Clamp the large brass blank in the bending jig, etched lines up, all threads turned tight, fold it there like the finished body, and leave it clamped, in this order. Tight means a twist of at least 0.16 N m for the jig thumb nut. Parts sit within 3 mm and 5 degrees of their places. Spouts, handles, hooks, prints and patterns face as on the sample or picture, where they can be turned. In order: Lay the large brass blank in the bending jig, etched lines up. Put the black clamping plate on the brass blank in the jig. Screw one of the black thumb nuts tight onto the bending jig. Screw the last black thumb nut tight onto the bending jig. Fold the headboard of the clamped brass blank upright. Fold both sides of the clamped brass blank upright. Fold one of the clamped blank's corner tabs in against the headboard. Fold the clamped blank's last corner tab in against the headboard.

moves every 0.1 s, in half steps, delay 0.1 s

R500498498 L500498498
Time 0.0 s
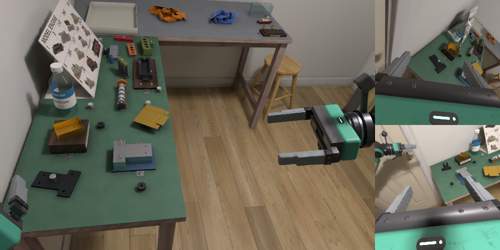C543 R555593342405529506509510599110e636626266 L433610310460541582576465555110e454634185

L507496495
L516494490
L531490483
L547486473
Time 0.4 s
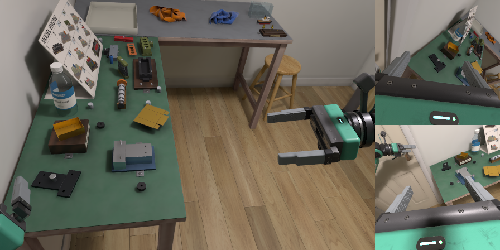C543 R555593342405529506509510599110e636626266 L435610309460541582576465555110e454634184

L564482465e538514490
L577478459e548518491
L579478460e548516493
L568480464e541514494
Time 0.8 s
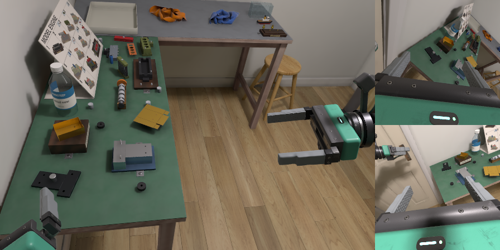C543 R555593342405529506509510599110e636626266 L450606301460541582576465555110e462637182

L549486473
L533490481
L518494489
hold
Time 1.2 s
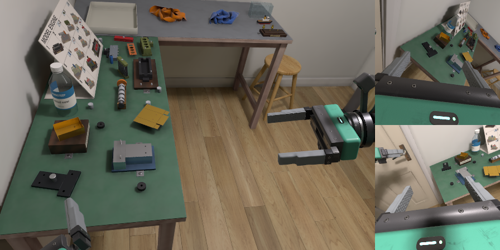C543 R555593342405529506509510599110e636626266 L460603296460541582576465555110e469639181

hold
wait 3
L501496496
hold
L501498496
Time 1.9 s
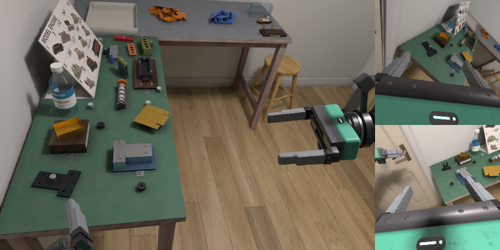C543 R555593342405529506509510599110e636626266 L460603296460541582576465555110e469640181

hold
hold
B500499501
B499493508
B498481521
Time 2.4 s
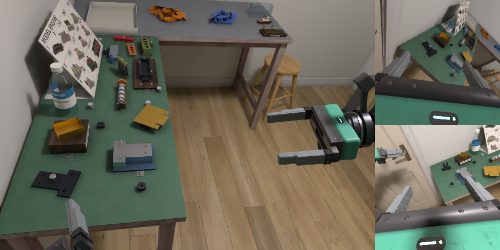C543 R555593342405529505508510599110e636626267 L460603296459541582576465555110e469640181

B496469536
B496458548
B495449557
B495442565
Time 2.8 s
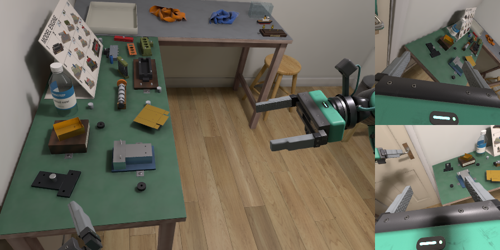C543 R551593351405529494497509599110e640626283 L463603294450540577569465564110e483640181

B495439570
B496437572
B495438570
B495442566
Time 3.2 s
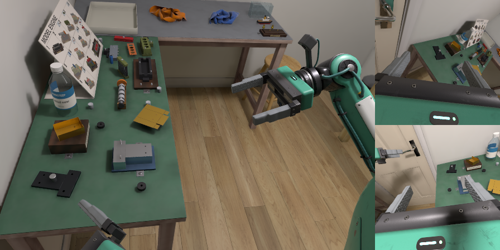C543 R542593368408529474475510596110e644626318 L468603293435541564554465577110e511640186

B496449558
B496458548
B497468537
B498480524
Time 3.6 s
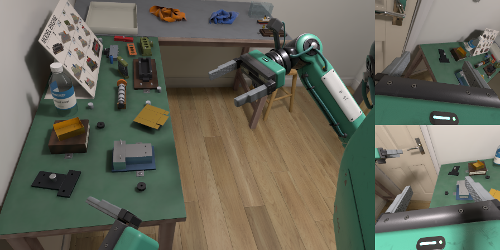C543 R533593379414529459460510591110e641626349 L472603293425541552540465585110e533639195

B499492510
hold
hold
hold
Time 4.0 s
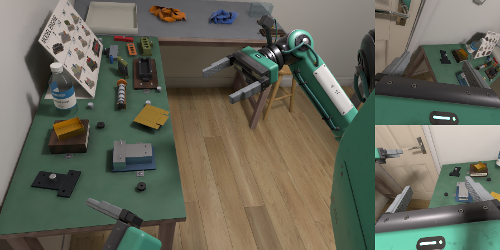C543 R530593380415529456457510590110e639626356 L472603291424541550538465586110e539639197

hold
hold
hold
hold
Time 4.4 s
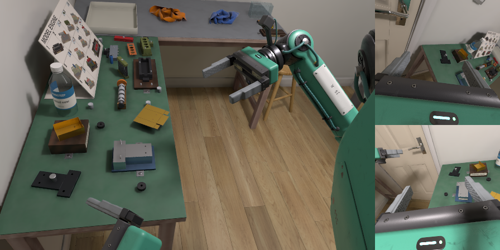C543 R530593380415529456457510590110e639626356 L472603292424541550538465586110e538640198

R498506502500500500460
R495516509500500500460
R489530521502504498460
R481544531503510496476
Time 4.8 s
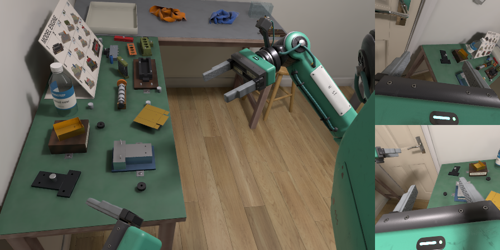C543 R529596382415529457458510590077e638627356 L472603292424541550538465586110e538640198

R473562544505524491500
R469578558511538483500
R465590567512548478500
R462598575510554475500e465524466
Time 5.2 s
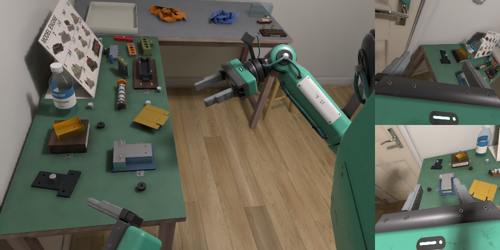C543 R523611393411539477478508597064e636628353 L472603292424541550538465586110e538640198

R462600577508556473500e447532463
R464600575506554473500e433536465
R468596566504550474500
R474588553501546478500
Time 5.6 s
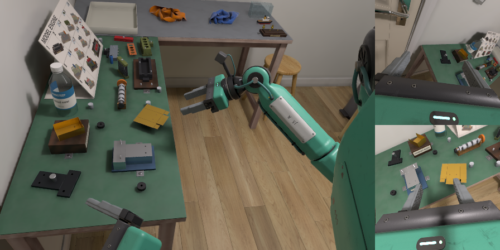C543 R515634410419557513518503598064e626635346 L472603292424541550538465586110e538639198

R478574535500532484500
R483560520501516492500
R488542510
R493524503
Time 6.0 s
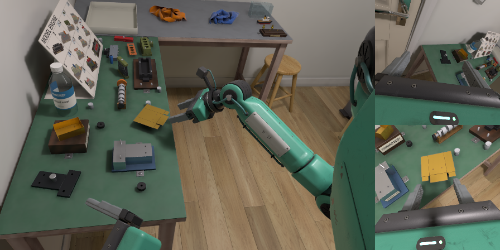C543 R510649417429564528537500593064e614639340 L472603292424541550538465586110e538640198

R498510500500502500500
R500502500
hold
hold
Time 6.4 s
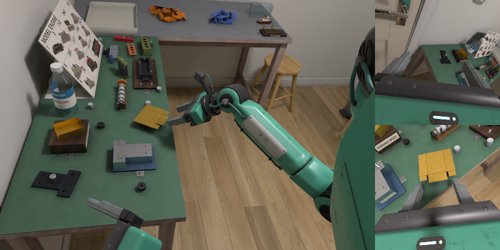C543 R509652417429564529538500593064e613640339 L472603292424541550538465586110e538640198

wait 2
R502496498
R502494498
hold
R502498498
hold
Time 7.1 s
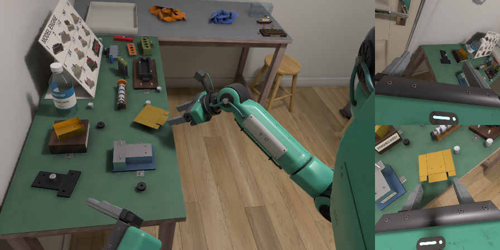C543 R509651417429564529538500593064e613640339 L472603292424541550538465586110e538640198

hold
R498504500
R496510499
R491520503500498500500
R487530504
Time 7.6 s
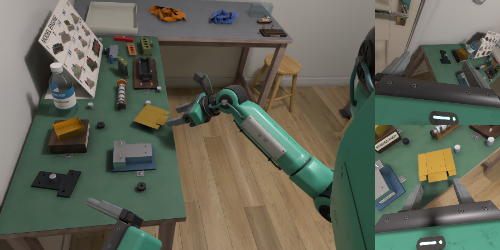C543 R508653417429564529537500593064e613640339 L472603292424541550538465586110e538640198

R483534507
R479534507
R481526505
R485518504
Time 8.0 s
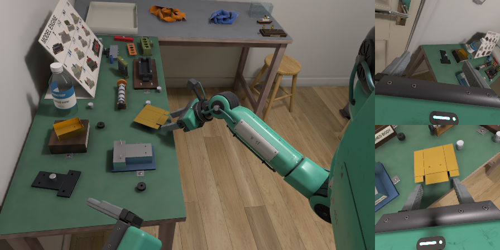C543 R504661419429564528537500593064e610640340 L472603292424541550538465586110e538640198

R491508503
R496502501
hold
R500498500
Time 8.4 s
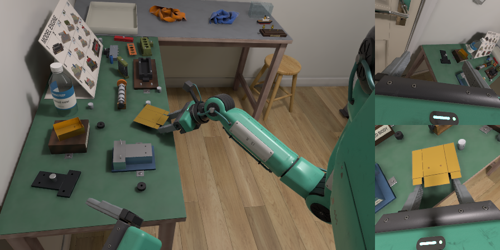C543 R502663419429564528537500593064e608641341 L472603292424541550538465586110e538640198

hold
hold
R502498498500500500495
hold
R502498498500500500495
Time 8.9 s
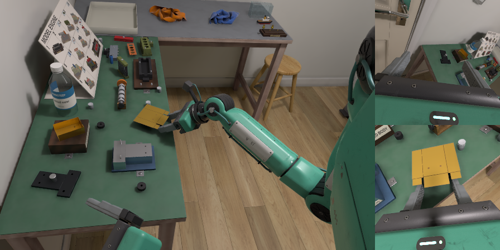C543 R502663420429564528537500593059e608641341 L472603292424541550538465586110e538640198

hold
R500498500500500500495
hold
R500496498500500500495
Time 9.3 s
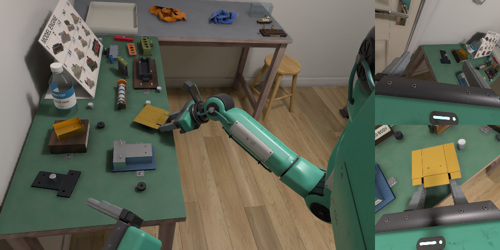C543 R502663420429564528537500593049e608641341 L472603292424541550538465586110e538640198

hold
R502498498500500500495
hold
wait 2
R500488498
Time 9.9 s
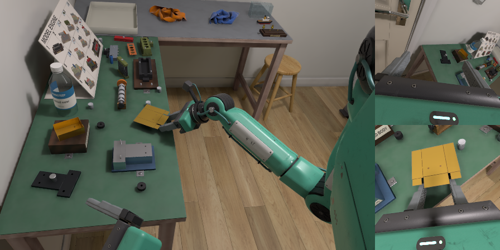C543 R502663420429565528537500593049e608641341 L472603292424541550538465586110e538640198

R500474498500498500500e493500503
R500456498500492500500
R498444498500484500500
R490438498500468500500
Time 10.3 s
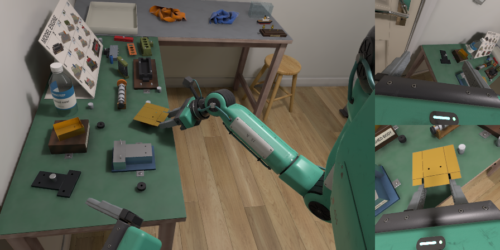C543 R502658419428565526534500594049e607641343 L472603292424541550538465586110e539639197

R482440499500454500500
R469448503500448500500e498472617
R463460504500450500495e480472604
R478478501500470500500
